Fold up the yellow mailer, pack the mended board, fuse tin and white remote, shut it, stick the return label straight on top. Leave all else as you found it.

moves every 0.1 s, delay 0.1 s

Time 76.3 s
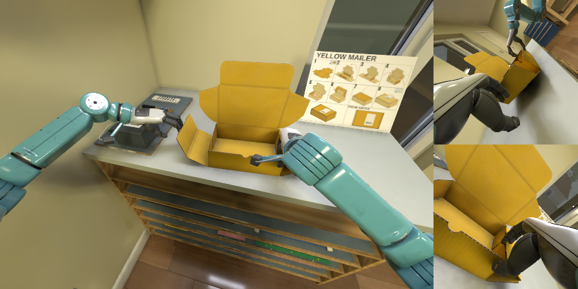C543 R550591334510595529529469591049t514515624i521572625m502588625e593587264 L461593362542585531411546495049t515485624i521421625m504421625e391573286 E514543

hold
Rt501501500
hold
Rt501502500
Rt501503500i500499500
Rt501504500 L500501500
hold
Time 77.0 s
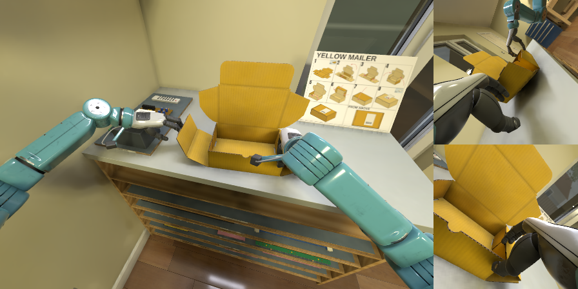C543 R550591334510595529529469591050t514515624i521573625m502588625e593587264 L462595362544585531412547495050t515486624i521421625m504421625e392575285 E514543

Rt501503500
Rt501502500i500501500
hold
Rt501501500 L505500501
L514500499501500498500
Rt501502500 L522499497501500497500t500501500i500499500m500499500
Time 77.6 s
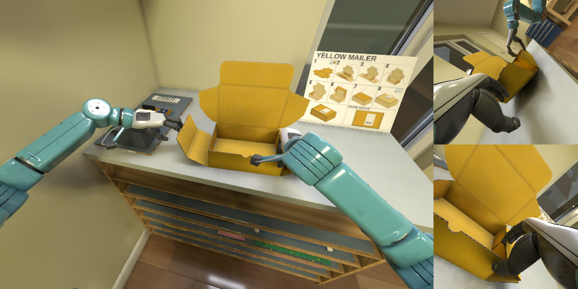C543 R550591334510595529529469591050t514515625i521573625m502588625e593587264 L462595362544585531412547495050t515486624i521421625m504421625e392575285 E514543

Rt501503500i500499500 L527498496502500496500
L529495496502500495500t500502500i500498500m501498500
L529494496503499494500m501498500
L529493496503499494500i500497500m500498500
